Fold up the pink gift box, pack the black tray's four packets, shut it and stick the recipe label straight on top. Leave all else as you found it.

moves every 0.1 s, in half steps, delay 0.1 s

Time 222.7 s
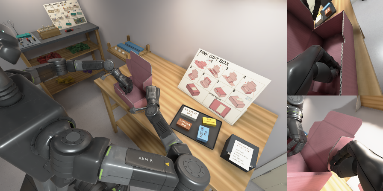C546 R503651405503570571504428570000t514541624i521550625m504549625r488551622l473553610e529614286 L466676428506600497411507545000t512456621i522453624m503451624r487449622l472447609e366625432

R481502545496542499500 Lt505475488i498511494m501505498
R482502546497542500500 Lt505472486i498514493m501506497
R489498547499542499500 Lt506474486
R498498550499542499500t500503499 Li501514493
R511498553499538499500m500501500e470544578 Lm503508497
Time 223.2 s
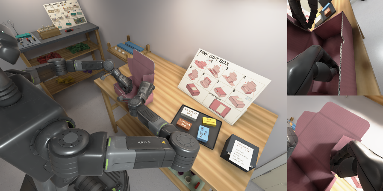C546 R501652415530572563531430565000t514541624i521551625m504548625r488551622l473553610e526619307 L465676427506600497411507545000t510452620i518454624m502450624r487449622l472447609e366625432

R520498556500532500500e464558560 Lt509475487
R520500540500522500500i500499500e470550535 Lt507477487i501513493
Lt505484491i501509496m501505498
R497498489500496500500 Lt503493496i502504499m500503500
R482498457500482500500 Lt501501499i502499501m499501501
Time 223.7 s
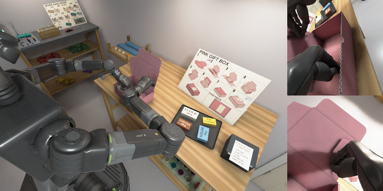C546 R503652422540572557541431560000t514540624i521550625m504548624r488551622l473553610e521627315 L466676428507600497411507545000t513451620i522454624m503449624r487449622l472447609e366625432

R480500433500472500500 Lt500506501i501495502m499499502
R488500424503466500500i500499499 Lt500505501i501495502
R508500429503464500500
R523498440500464500500 Li502494502
R518496457496472502500t501503499 Lt500504500
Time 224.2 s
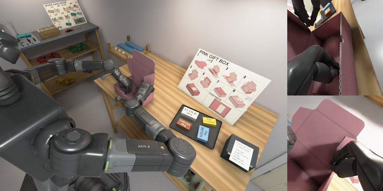C546 R501652406525571566524430567000t514541624i522551625m504549625r488551622l473553610e527621291 L466676428507600498411507545000t512455620i522455624m503450624r487449622l472447609e366625432

R500492473492484503500t501503499
R478488488490490505500e511454499 Lm499497503
R473486491489492503500e518420522 Lt499503501i502493502
R473488491489492503500e519390536 Lt499503501i503493502
R476492491489494503500e509376552
